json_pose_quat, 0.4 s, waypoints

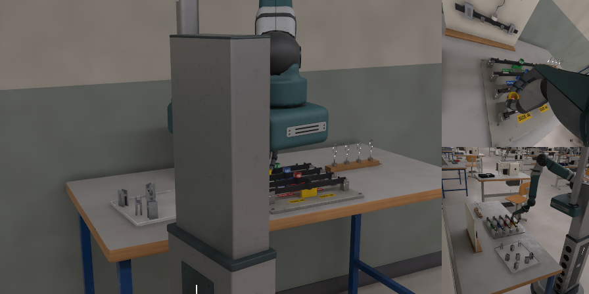R 341 380 120, -11 15 -98, 80 60 0, 19, tips 15 31 124, 21 63 125, 4 66 125. Base. Camera -717 -932 593, 54 81 -23, 83 -56 -1
{"arm": {"position": [0.341, 0.380, 0.120], "rotation": [0.081, -0.445, -0.891, -0.043], "gripper": 0.019, "thumb": [0.015, 0.031, 0.124], "index": [0.021, 0.063, 0.125], "middle": [0.004, 0.066, 0.125]}, "base": [0.000, 0.000, 0.000]}

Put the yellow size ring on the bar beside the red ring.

{"arm": {"position": [0.342, 0.380, 0.120], "rotation": [0.084, -0.442, -0.892, -0.043], "gripper": 0.004, "thumb": [0.016, 0.042, 0.121], "index": [0.020, 0.055, 0.123], "middle": [0.004, 0.062, 0.124]}, "base": [0.084, -0.005, -0.111]}
